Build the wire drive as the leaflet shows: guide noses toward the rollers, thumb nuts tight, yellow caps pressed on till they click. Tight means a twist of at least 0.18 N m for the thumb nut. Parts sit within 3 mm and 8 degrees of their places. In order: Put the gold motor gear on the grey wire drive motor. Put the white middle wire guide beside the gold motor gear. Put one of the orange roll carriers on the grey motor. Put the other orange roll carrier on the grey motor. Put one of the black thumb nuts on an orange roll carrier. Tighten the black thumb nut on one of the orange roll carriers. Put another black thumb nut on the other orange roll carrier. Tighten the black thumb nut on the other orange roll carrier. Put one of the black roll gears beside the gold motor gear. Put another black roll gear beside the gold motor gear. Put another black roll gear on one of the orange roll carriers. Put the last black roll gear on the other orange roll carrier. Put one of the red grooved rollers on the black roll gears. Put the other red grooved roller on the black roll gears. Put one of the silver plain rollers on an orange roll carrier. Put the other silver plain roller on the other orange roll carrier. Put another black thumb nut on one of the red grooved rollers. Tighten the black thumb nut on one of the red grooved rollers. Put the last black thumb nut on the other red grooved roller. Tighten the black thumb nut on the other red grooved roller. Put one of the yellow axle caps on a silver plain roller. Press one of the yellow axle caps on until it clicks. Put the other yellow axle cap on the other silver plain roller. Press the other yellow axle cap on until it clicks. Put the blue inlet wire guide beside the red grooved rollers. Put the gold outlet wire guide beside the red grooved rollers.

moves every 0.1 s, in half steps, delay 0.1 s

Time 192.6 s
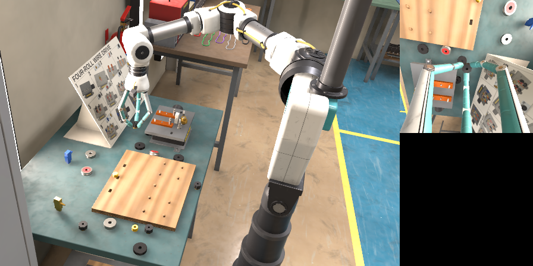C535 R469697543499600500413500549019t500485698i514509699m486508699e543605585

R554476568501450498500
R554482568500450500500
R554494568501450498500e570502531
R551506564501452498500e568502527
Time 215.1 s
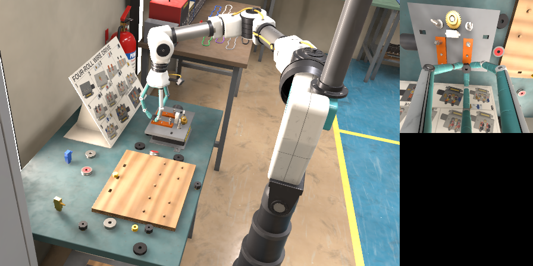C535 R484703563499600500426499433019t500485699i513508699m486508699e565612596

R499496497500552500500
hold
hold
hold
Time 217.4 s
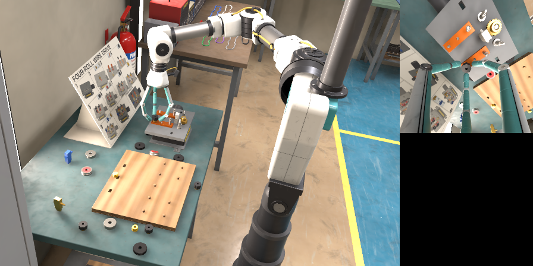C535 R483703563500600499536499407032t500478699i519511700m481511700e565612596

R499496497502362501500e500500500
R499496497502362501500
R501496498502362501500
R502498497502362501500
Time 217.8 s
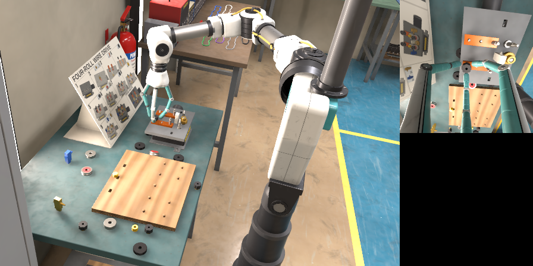C535 R483703563500600500587500451032t500478699i519511700m481511700e564612596

R502498497502362501500e500496500
R502498497500360500500
R501496498500360500500
R501496498500362500500
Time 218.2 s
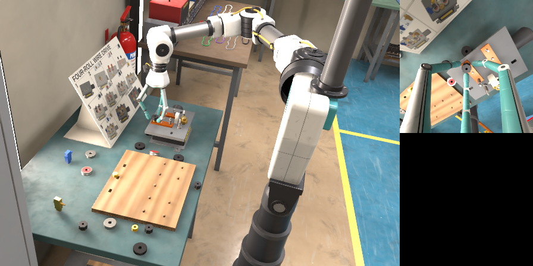C535 R483703563500600500596500527032t500478699i519511700m481511700e564612596

R502498497502362501500
R502498497502362501500
R502498497502362501500e500498500
R501496498502362501500
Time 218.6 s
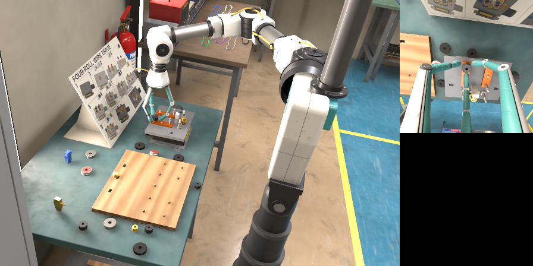C535 R483703563500600500549500587032t500478699i519511700m481511700e565612596

R501496498500362500500
R502496497500362500500
R502498497500362500500
R502498497502362501500
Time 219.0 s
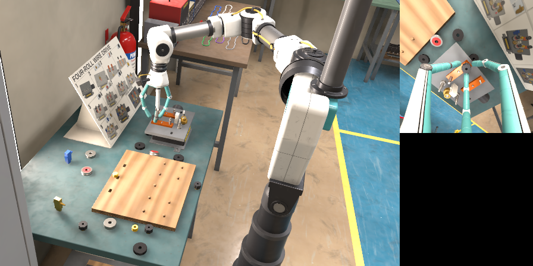C535 R483703563499600500465500594032t500478699i519511700m481511700e565612596

R501498498502362501500e500496500
R501498498502362501500
R501496498500362500500
R502498497501362498500
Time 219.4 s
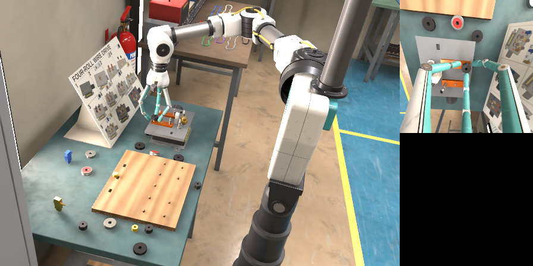C535 R483703563499600500409499541032t500478699i519511700m481511700e565611596

R502498497501384498500
R502498497502426501500
hold
hold
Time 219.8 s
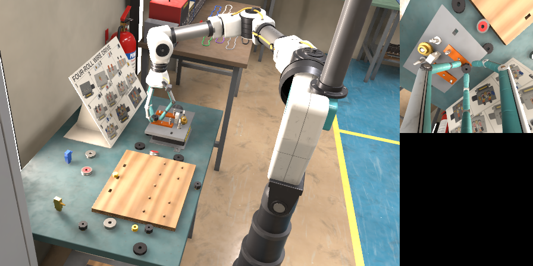C535 R483703563499600500400499493032t500478699i519511700m481511700e565612596

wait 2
R499496497t500502500i498498500m503499500
R499496497t500504500i496497500m505497500
Rt500504500i496497500
R499496497500506500500t500504500i496498500m504497500
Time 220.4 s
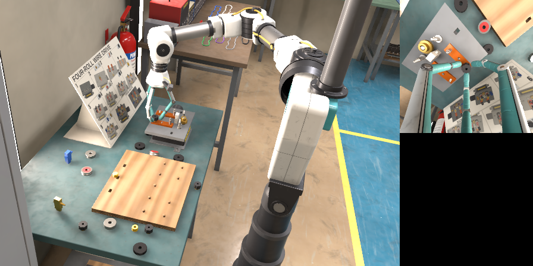C535 R483703563499600500400499491026t500480699i517510699m484510700e565612596

R499496497500542500500t500504500i496498500m500500499
R499496497498584499500t500499500i499500500e500498500
R499498497498618499500t500506498i492496497m509495497
R499498497498632499500t500512496i486493494m516491495
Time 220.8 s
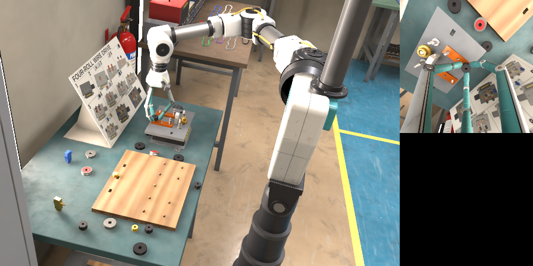C535 R483703563499600500400499510023t500482700i515508700m484509699e565612596

R502498497500636500500t500512496i487494495m513492496
R502496497500638500500t500513496i486493495m514491495e502500501
R500496496500638500500t500514496i484492494m516490494
R500496496499638502500t500512497i486493495m514491495
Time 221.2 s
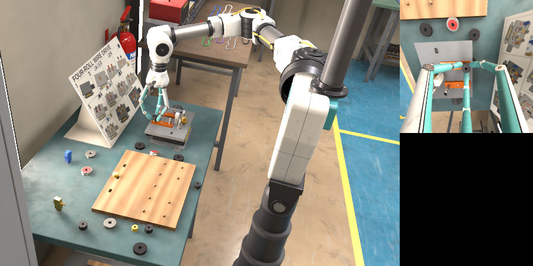C535 R483703563500600500434500575020t500483699i513507699m486508699e564612596

R500498496499638502500t500512496i485492494m515490494
R499498497499640502500t500514495i484490493m518488493e506502502
R499498497497640501500t500515495i482489493m520487492
R499498497498638499500t500516495i480488492m521486491
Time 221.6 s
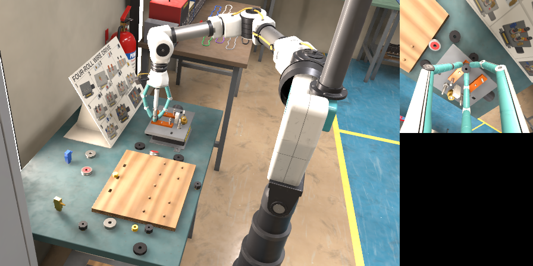C535 R483703563499600500516500599019t500483699i513508699m486508699e565612596

R499498497500638500500e500500500
R499496497500638500500
R499496497499638502500
R499498497499638502500
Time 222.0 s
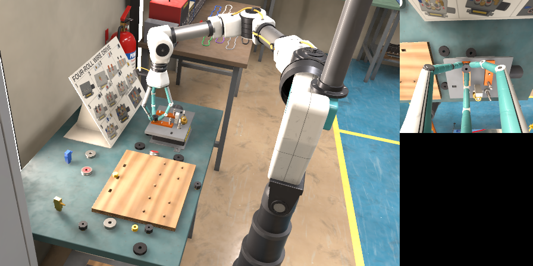C535 R483703563499600500575501566019t500484699i513508699m486509699e564612596

R499498497499638502500e506500502
R499498497500638500500
R499498497500638500500
R499498497500638500500
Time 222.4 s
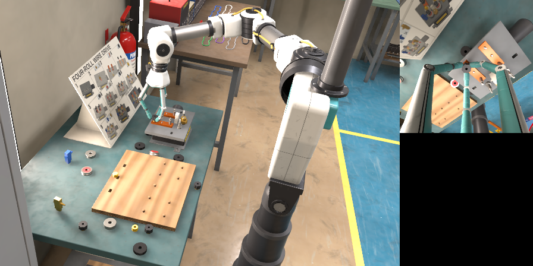C535 R483703563499600500600501495019t500484699i514508699m487509699e565612596

R499498497499638502500e502500501
R499498497499638502500
R499498497497640501500
R501498498498640499500
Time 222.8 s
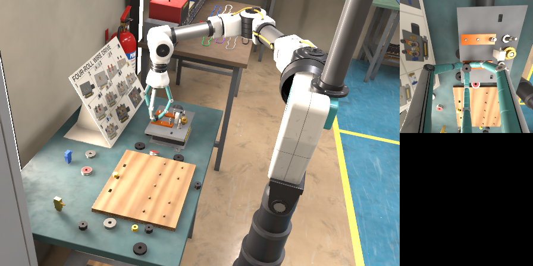C535 R483703563499600500567501426019t500484699i514508699m487508699e564612596

R501498498498638499500
R501498498500638500500e500496500
R501498498500638500500t500512496i482490493m516488493
R501498498500638500500t500510497i485492495m512490495
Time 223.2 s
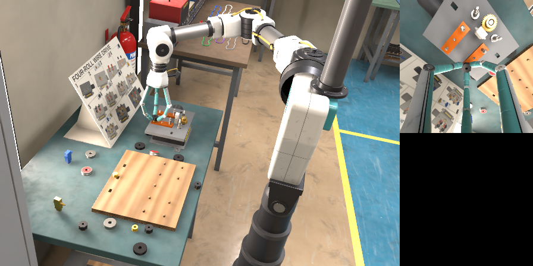C535 R483703563499600500495500400019t500484699i514507699m488508699e564612596

R501498498500638500500t500512496i482491493m515489494
R501498498500632500500t500511497i484492494m513490495
R501498498499596502500
hold
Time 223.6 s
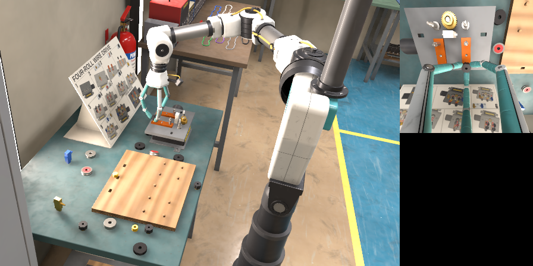C535 R483703563500600500427500432019t500483699i514507699m487508699e564612595

hold
hold
hold
hold
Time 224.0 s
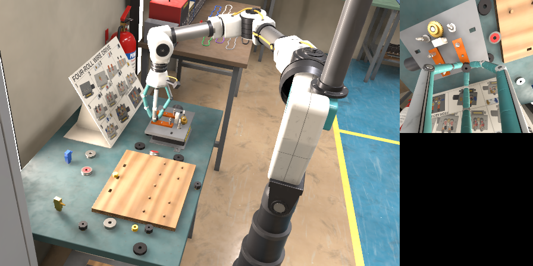C535 R483703563499600500413499450021t500482699i515508700m487508699e565612596

Rt500506498i492496497m507495497
Rt500499500i500500501m501500500
Ri501500500m499500500
Rt500499500i501501500m499501500
R502498497t500498500i501501499m498501500
Rt500497500i502501500m498501500
Rt500497500i503502500m497501500
Rt500499500m497502500
hold
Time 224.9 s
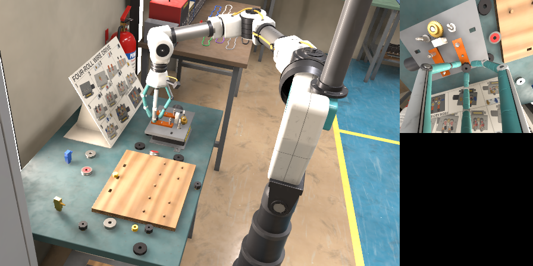C535 R483703563499600500413499450030t500478699i519510700m482510699e565612596

Ri500501500m498501500
R500496496500478500500
R500496496501436498500e502494501
R502496497503398499500
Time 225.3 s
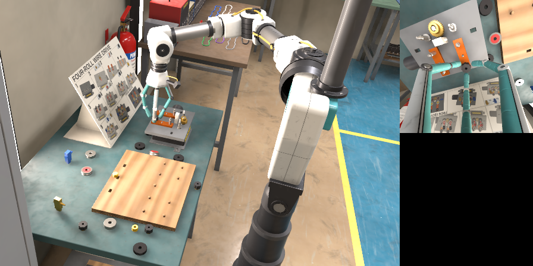C535 R483703563499600500416499445032t500478699i519511700m481511699e565612596

R501498498503374499500
R501498498502366501500
R501498498502364501500
R501496498502364501500e506500502
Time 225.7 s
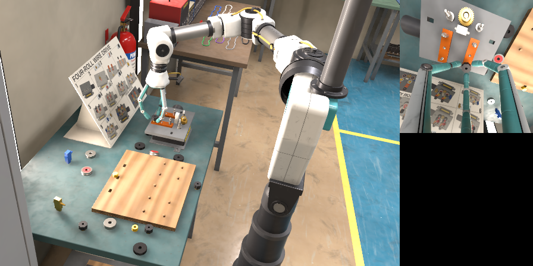C535 R483703563499600500470500405032t500478699i519511700m481511699e564612596

R502496497502364501500
R502496497503364499500
R502500497503364499500
R501498498503364499500e502500501
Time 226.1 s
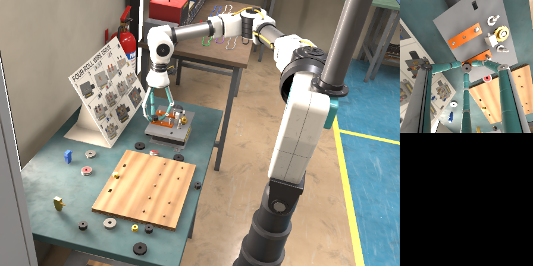C535 R483703563499600500545501411032t500478699i519511700m481511699e565612596

R501498498502364501500
R500496496502362501500
R502496497502362501500
R502496497502362501500e500496500
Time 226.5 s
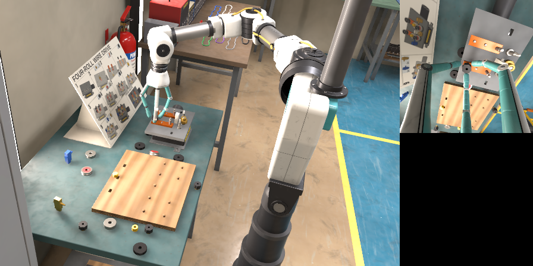C535 R483703563498600500595502467032t500478699i519511700m481511699e565612596

R501498498502364501500
R501498498502364501500
R501498498503364499500
R502498497503364499500
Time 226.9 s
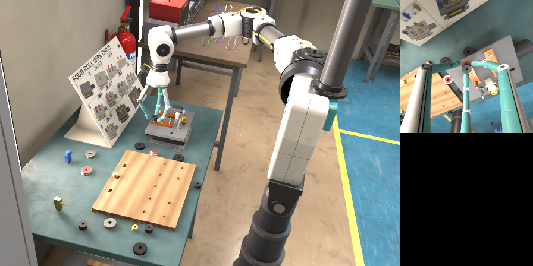C535 R483703563498600500586502551032t500478699i519511700m481511699e565612596

R502498497503364499500
R502498497502364501500e500498500
R501496498500364500500
R501496498500362500500
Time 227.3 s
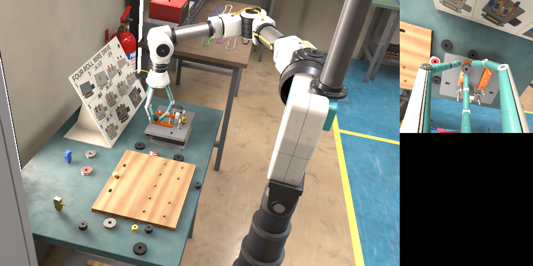C535 R483703563499600500526501597032t500478699i519511700m481511699e565612596

R502496497503362499500
R500498496502386501500
R502498497502428501500
hold
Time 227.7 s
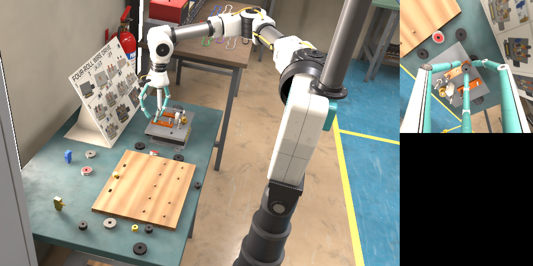C535 R483703563499600500465500594032t500478699i519511700m481511699e565612596

R501496498500490500500
hold
hold
Rt500503500i497498500m502499500
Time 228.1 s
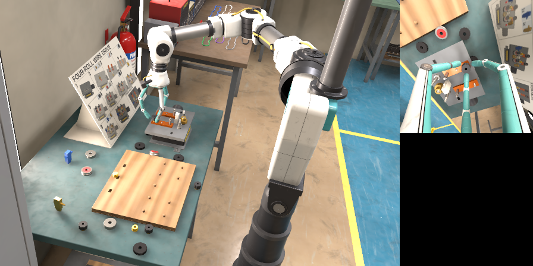C535 R483703563499600499457500590032t500478699i519511700m481511699e565612596

R502498497t500505500i495497500m504498500
Rt500505500m504498500
Rt500505500i495497500m504498500
Rt500499500i495497500m501500500
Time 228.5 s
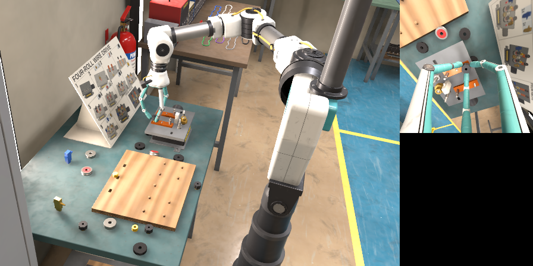C535 R483703563499600499457500590023t500482700i515508700m484510700e565612596

Rt500502499i498499499m502499499
Rt500508497i491495496m510494496
Rt500514495i485492493m516491494
Rt500513496m515491495
hold
R501496498500506500500i485492494
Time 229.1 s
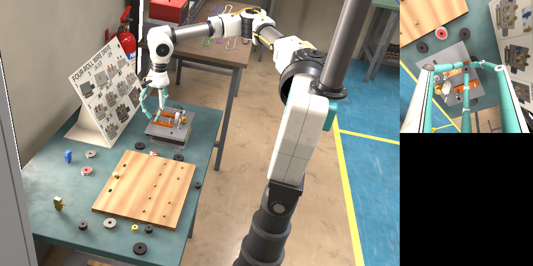C535 R483703563499600499457500590019t500484699i513507699m485509699e565612596

R501496498500540500500m516491494
R501496498500580500500i484491494m516490494e500494500
R501496498498610499500t500513496
R502496497498624499500i482493493m515489494
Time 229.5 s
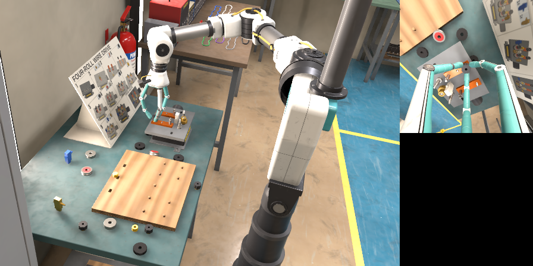C535 R483703563499600499474500597019t500484699i513506699m486509699e565612596

R502496497498628499500m516488493
R502496497498630499500t500513496i481492493
R502496497500630500500m517487493
R502496497500630500500t500514496i480492493e506502502
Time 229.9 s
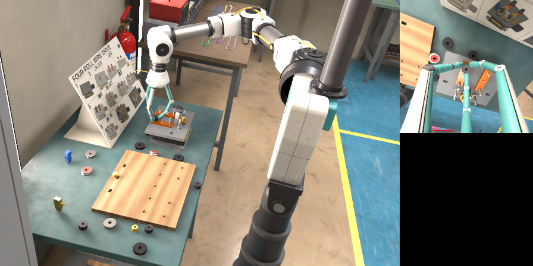C535 R483703563499600499551501586019t500484699i513506699m486509699e565612596

R502496497500628500500i480492492
R502496497498628499500t500515495i478491491m518486492
R502498497498630499500m519485492e502496501
R500498496498626499500
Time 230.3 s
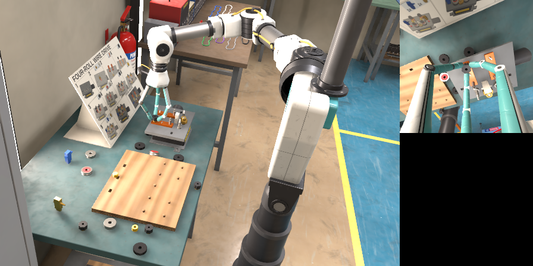C535 R483703564499600499592501539019t500485699i513507699m486509699e565612596

R502496494500606500500
R502496494500582500500
R502496494500564500500
R500496496500554500500
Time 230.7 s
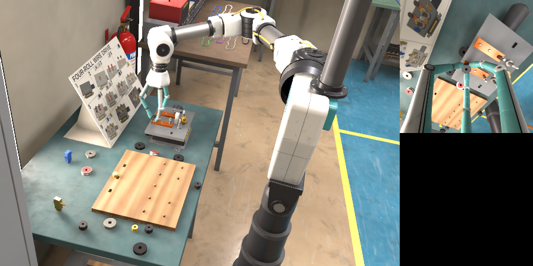C535 R483703564499600499596501473019t500485699i513507699m486509699e565612596

R500496496500552500500
R500496496500552500500i477492491
R499496494500552500500
R499496494499552502500
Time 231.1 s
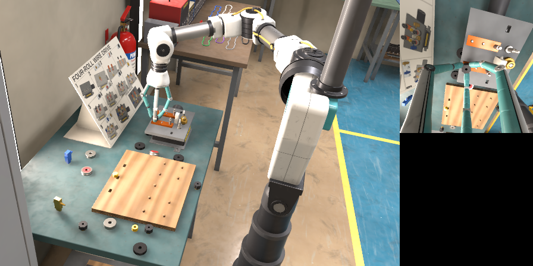C535 R483703564499600500586501448018t500485699i513506699m486509699e565612596

R499496494499552502500m518484491
R499496494499552502500
R499496494500552500500
R499496494500550500500i476494491e500494500
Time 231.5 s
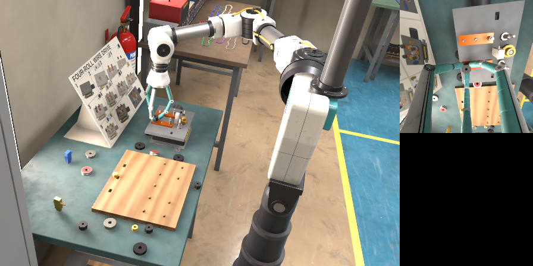C535 R484703564499600500567501425018t500485699i514506699m486509699e565612596

R499496494500550500500
R498496496500552500500i475495491m516483492
R498496496499552502500
R498496496499552502500
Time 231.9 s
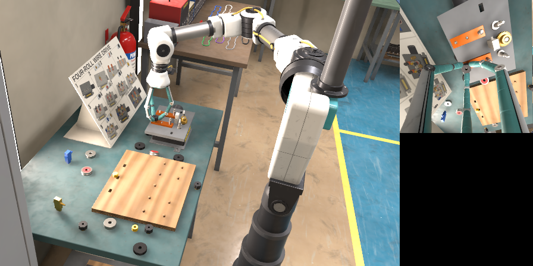C535 R484703563499600500543500410018t500485699i514506699m487510699e565612596

R498496496499552502500
R498496496500550500500i474497491m515481492
R499496497500542500500
R499496497500532500500i473499491m514480492
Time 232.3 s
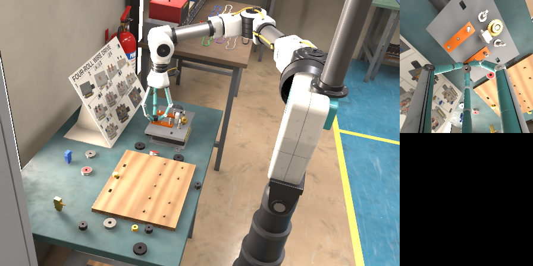C535 R484704563499600500515500401018t500485699i515505699m488510699e565612596

R499496497499524502500
R498496496499520502500
R498496496500518500500i472500490m513478491
R498496496500518500500
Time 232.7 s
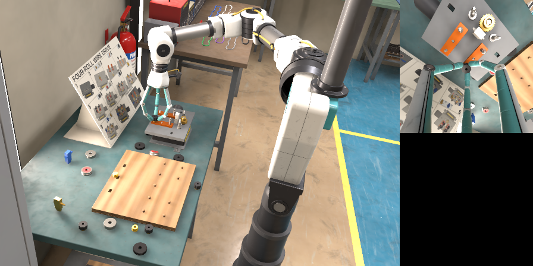C535 R484704563499600500499500400018t500485699i514504699m488510699e565612596

R498496496500518500500t501515495i471501490m513477491
R498496496499518502500
R501498498500496500500
hold
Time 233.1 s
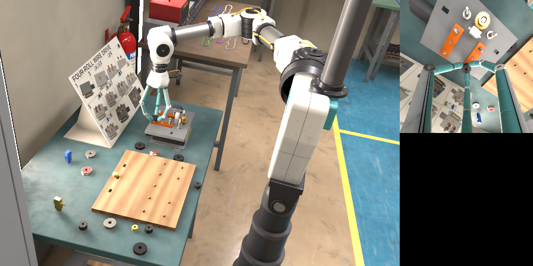C535 R484704563499600500490500401018t500485699i514504699m488510699e565612596

Rt501515495m512476491
hold
hold
Rt500508498i486498496m509489496
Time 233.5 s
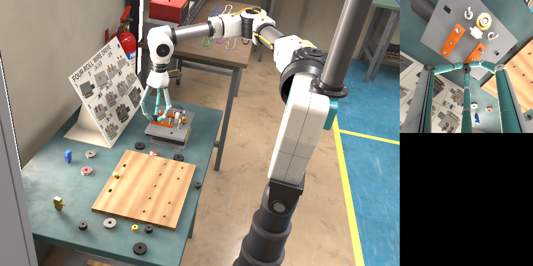C535 R484704563500600500494500400018t500485699i514505699m487510699e565612596

Rt500501500i499500500m501499500
Rt500499500i501501500m499500500
Rt500499500m498500500
R502498497t500498500i500502500m498500500
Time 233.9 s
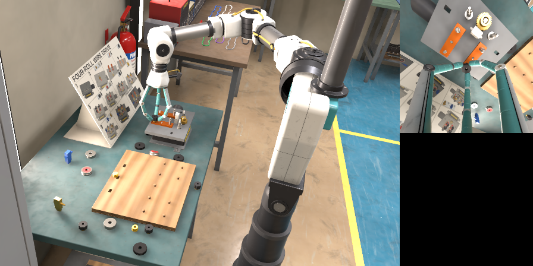C535 R484704563499600500494500400023t500483699i517505699m485511699e565612596

Rt500497500i501502500m498501500
Rt500494500i505506500m495502500
Ri505506500m495501500
Rt500497500
Ri501502500
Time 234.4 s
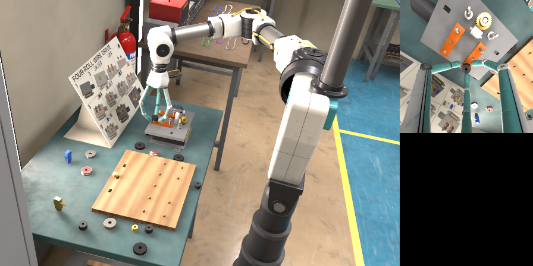C535 R484704563499600500494500400033t500477699i521510699m481513699e565612596

Rt500499500
hold
R500488496500498500500
R500468493500496500500
R495446478500486500500
R488426456502466501500
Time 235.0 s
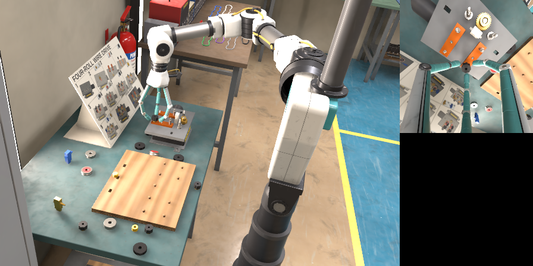C535 R484702563499600499494499400036t500476699i521512699m480513699e565612596

R478422427502446501500
R470432399500432500500
R464448379500426500500e422480469
R461468370500422500500e411486461
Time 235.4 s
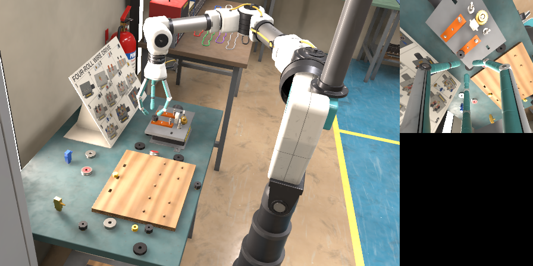C535 R481691554499600500519500402036t500476699i521512699m480513699e560608594

R459480364500422500500e407490452
R460492362500422500500e406496446
R459498364500422500500e406500439
R459506364500422500500e406504432
